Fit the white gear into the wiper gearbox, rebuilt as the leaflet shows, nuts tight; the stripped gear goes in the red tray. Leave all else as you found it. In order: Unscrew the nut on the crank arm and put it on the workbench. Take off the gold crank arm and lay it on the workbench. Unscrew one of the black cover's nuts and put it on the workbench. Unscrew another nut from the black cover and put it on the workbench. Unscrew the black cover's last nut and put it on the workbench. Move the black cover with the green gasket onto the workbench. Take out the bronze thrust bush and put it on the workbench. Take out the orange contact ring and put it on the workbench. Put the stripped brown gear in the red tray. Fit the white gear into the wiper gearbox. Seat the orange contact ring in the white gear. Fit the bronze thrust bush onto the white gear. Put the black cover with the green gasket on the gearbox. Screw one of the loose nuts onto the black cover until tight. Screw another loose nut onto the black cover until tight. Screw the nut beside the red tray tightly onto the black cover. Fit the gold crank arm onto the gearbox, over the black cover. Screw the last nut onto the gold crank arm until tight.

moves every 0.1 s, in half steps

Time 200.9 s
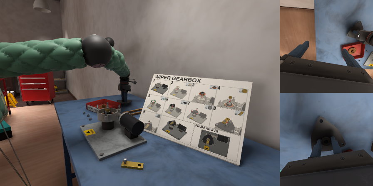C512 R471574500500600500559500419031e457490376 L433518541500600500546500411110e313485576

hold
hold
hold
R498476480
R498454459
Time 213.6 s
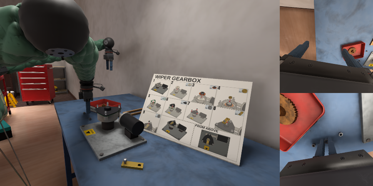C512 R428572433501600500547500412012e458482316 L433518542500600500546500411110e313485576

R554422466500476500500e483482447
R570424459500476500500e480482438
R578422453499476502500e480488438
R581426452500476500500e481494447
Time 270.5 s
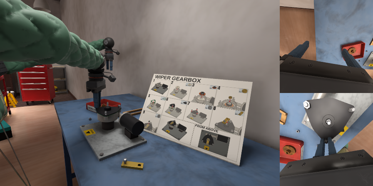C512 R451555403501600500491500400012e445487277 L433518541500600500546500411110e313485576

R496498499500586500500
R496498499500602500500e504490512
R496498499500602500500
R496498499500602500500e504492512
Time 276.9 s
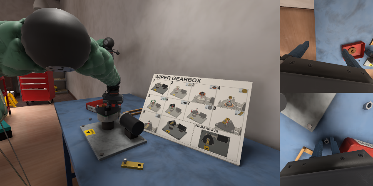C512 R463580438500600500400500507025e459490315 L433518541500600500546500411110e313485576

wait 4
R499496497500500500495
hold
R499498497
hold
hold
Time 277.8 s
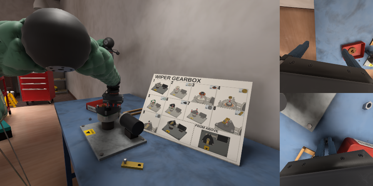C512 R463580438500600500400500507012e459490315 L433518541500600500546500411110e313485576

hold
R499474497
R499448496500494500500
R498426487500464500500e493474489
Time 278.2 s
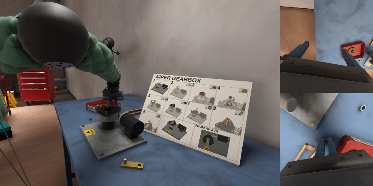C512 R463573437500600500400500501012e459488314 L433518541500600500546500411110e313485576

R499416472500432500500e490474475
R502410452500414500500e485480452
R503410431500404500500e480486438
R506412417499406502500
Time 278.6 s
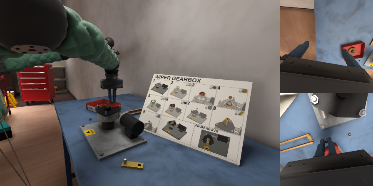C512 R464554426500600501420501440012e454482302 L433518541500600500546500411110e313485576

R506414411498406499500
R505426408498404499500e472504424
R505442408497404501500e470508424
R507468407497404501500e470520428
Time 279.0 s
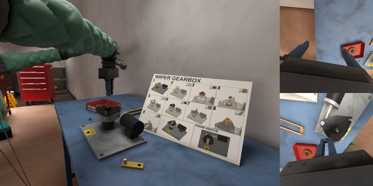C512 R465540406500600500480501402012e447482283 L433518541500600500546500411110e313485576

R506492411497406501500e471532431
R506504411500404500500e468534434
R504514417500404500500e468532440
R502530429500402500500
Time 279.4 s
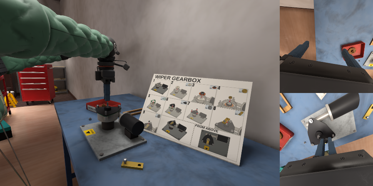C512 R466541389500600501542500409012e438489266 L433518541500600500546500411110e313485576

R502540448498408499500
R500536470498422499500
R500522489498442499500
R499510497500470500500e506498508
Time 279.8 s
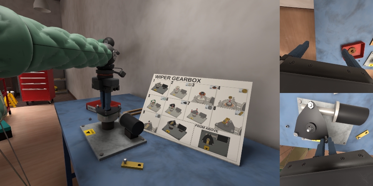C512 R467549382500600500586500449012e435495259 L433518541500600500546500411110e313485576

R497500501500490500500e506498506
Re507498509
hold
hold
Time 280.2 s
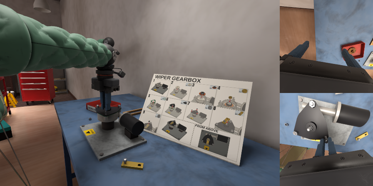C512 R467549382500600500587500450012e434495259 L433518541500600500546500411110e313485576

hold
hold
R496496501
R495496502
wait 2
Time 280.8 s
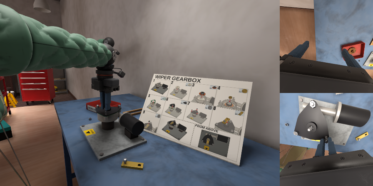C512 R467549382500600500587500450012e435494259 L433518541500600500546500411110e313485576

hold
R497498501
R497500501
R497504501
R498506499
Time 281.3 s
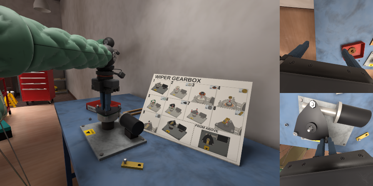C512 R467550382500600500587500450012e435495260 L433518541500600500546500411110e313485576

R496508499
R496508501
R497510501
R497508501
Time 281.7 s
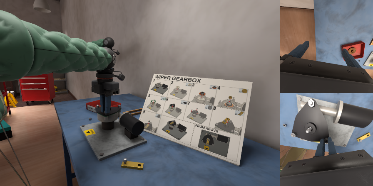C512 R467553382500600500587500450012e435496260 L433518541500600500546500411110e313485576

R498508499
hold
R497496501
hold
hold
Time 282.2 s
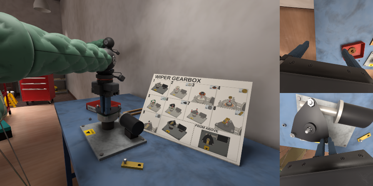C512 R467554382500600500587500450012e435496259 L433518541500600500546500411110e313485576

hold
hold
hold
R497496501500544500500
R497496501501588498500
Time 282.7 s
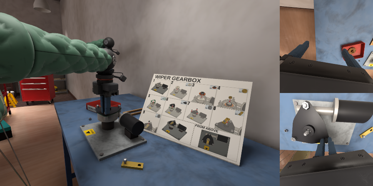C512 R467554382500600500574500432012e435496259 L433518541500600500546500411110e313485576

R497496501501602498500e507496511
R499496502500604500500
R499496502500606500500e507494509
R499496502501608498500
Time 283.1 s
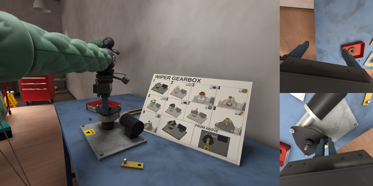C512 R467554382500600500503500400012e435496260 L433518541500600500546500411110e313485576

R499496502501606498500e507492511
R500496500501604498500
R500496500500606500500
R500496500500606500500e507494511
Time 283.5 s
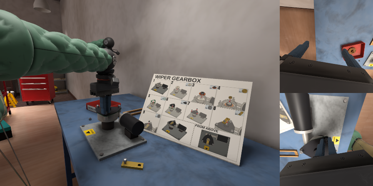C512 R467554382499600500439500421012e435495260 L433518541500600500546500411110e313485576

R500496500501604498500
R500496500499606497500
R500496500499604497500e509496512
R498496499501604498500
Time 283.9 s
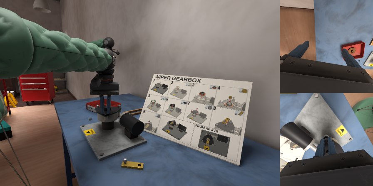C512 R467554382500600500401500488012e435494260 L433518541500600500546500411110e313485576

R498496499501604498500e507496511
R498496499500606500500
R498496499500606500500e507492511
R498496499500604500500
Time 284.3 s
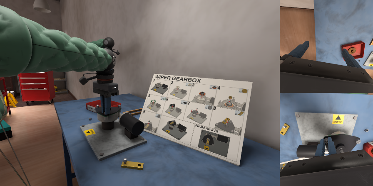C512 R467554382500600500422500562012e434493259 L433518541500600500546500411110e313485576

R498496499498604499500
R498496499498608499500e508490513
R498496499500604500500
R498496499500604500500
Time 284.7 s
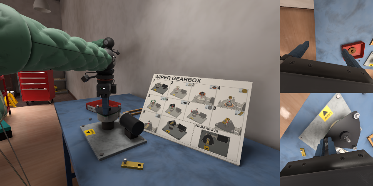C512 R467554382500600500490500599012e434492259 L433518541500600500546500411110e313485576

R498496499500604500500e508492513
R498496499500604500500
R497496501498604499500
R497496501498604499500e509494512
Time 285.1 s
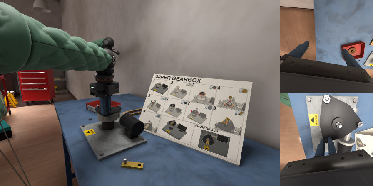C512 R467554382500600500571500570012e434491260 L433518541500600500546500411110e313485576

R497496501500602500500
R497496501500596500510
R497496501500560500500e508492513
R497496501500522500500
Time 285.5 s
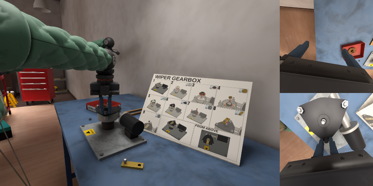C512 R467554382500600500598500522022e434490260 L433518541500600500546500411110e313485576

hold
R496498501500492500500
R498498499500454500500
R498498499500414500500
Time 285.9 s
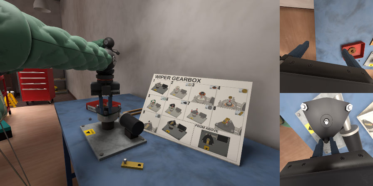C512 R467554382500600500590500544022e434490260 L433518541500600500546500411110e313485576

R498498499500396500500e509500512
R497496501501396498500
R497494501501394498500
R496496501500392500500e509508510
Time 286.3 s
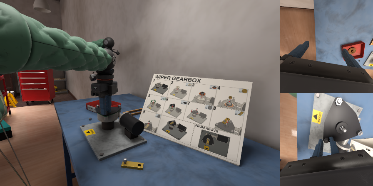C512 R467554382500600500542500591022e434491260 L433518541500600500546500411110e313485576

R496498499500392500500
R498498499500394500500e509502512
R497496501500394500500
R497494501500394500500
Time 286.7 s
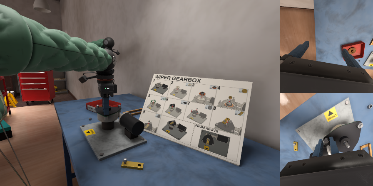C512 R467554382500600500454500589022e434492260 L433518541500600500546500411110e313485576

R497496501500394500500e509500512
R498498499500394500500
R498496499500394500500
R497498501500392500500e508504507
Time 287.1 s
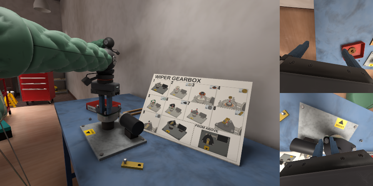C512 R467554382500600500407500537022e435494260 L433518541500600500546500411110e313485576

R497498501500394500500
R497496501500392500500e508504507
R498496499500392500500
R496496499500392500500e506502506
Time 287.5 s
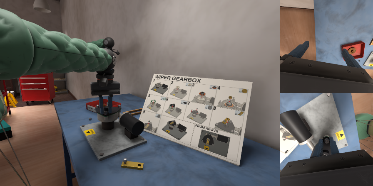C512 R467554382500600500413500450022e435494260 L433518541500600500546500411110e313485576

R496498501500394500500
R497496501500392500500e509502512
R497498501500394500500
R497496501500394500500e509502512
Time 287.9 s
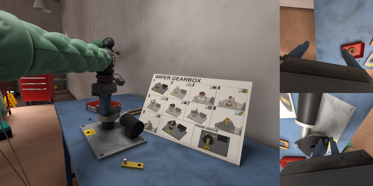C512 R467554382500600500476500403022e435495259 L433518541500600500546500411110e313485576

R498496499500392500500
R498496499500394500500
R496498501500394500500e509502512
R497498501500400500500
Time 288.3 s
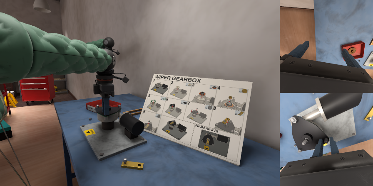C512 R467554382500600500553500415022e435496259 L433518541500600500546500411110e313485576

R497496501500438500500
hold
hold
R497496501500500500486
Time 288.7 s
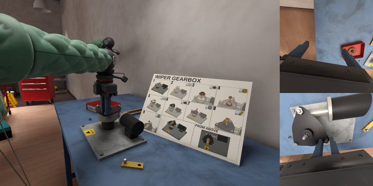C512 R467554382500600500567500426022e435496259 L433518541500600500546500411110e313485576

hold
hold
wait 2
R498496499498500499495
hold
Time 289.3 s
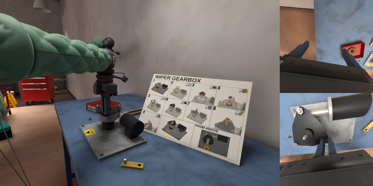C512 R467554382500600500568500426012e435496259 L433518541500600500546500411110e313485576

hold
R498496499500544500500
R498498499501590498500e507494511
R498498499501606498500
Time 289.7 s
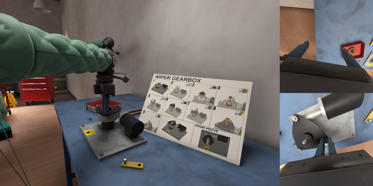C512 R467554382500600500540500408012e435496259 L433518541500600500546500411110e313485576

R498498499500606500500
R497498501500604500500e507496509
R497496501500608500500
R497496501500608500500e507490511
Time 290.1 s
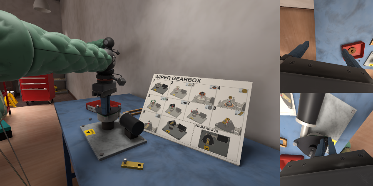C512 R467554382500600500462500407012e435495260 L433518541500600500546500411110e313485576

R497496501500608500500
R497498501500608500500
R497498501501606498500e507494511
R497498501501606498500
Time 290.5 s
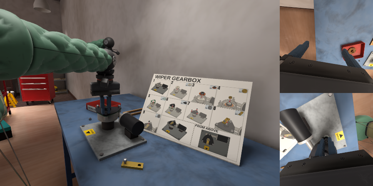C512 R467554382500600500407500463012e435494260 L433518541500600500546500411110e313485576

R497498501500606500500
R497498501500608500500e507498509
R497498501500608500500
R497496501500606500500e507494511
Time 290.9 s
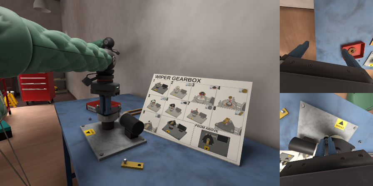C512 R467554382500600500409500542012e435493259 L433518541500600500546500411110e313485576

R497496501501606498500
R499496502499606497500e509496512
R499496502498604499500
R499496502500606500500e508490513
